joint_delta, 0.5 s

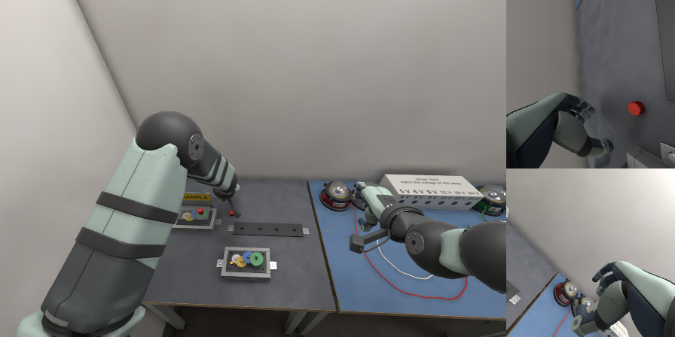R joints 137 46 70 139 67 26 -8, 468 -135 257, 36 8 -93, 91 17 37, 30, tips 13 10 91, 13 68 91, 5 37 62, -8 34 55. L joints 126 -1 3 102 18 13 -27, 572 264 48, 4 51 -86, -96 27 12, 51, tips 13 -6 105, 18 -69 106, 3 -69 105, -11 -70 102. Torso joints 688. Base. Camera 135 23 629, 72 21 -66, 28 -96 0

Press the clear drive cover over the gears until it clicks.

R500500500500500500500501t500499500i500500500m500500500r500500500 L555578476519313399280485t501478497i500513499m500508499r500503500 B500500500
